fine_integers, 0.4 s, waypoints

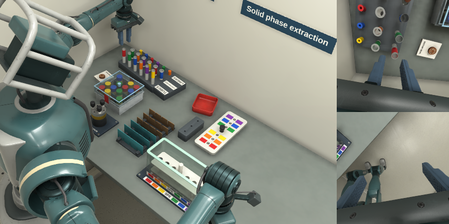R 381 -380 276, 0 0 -100, 0 -100 0, 110. L 427 676 146, 0 0 -100, -91 -40 0, 30. Base. Camera 59 -855 1188, 27 68 -68, 95 -32 6
38133,-38050,27638,31379,-5,29,11000,42744,67556,14645,26316,-17129,-18,2978,0,0,0

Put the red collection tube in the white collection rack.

38148,-38042,27657,31376,-2,31,11000,42150,67401,9713,26447,-17051,70,2978,12,-12,0
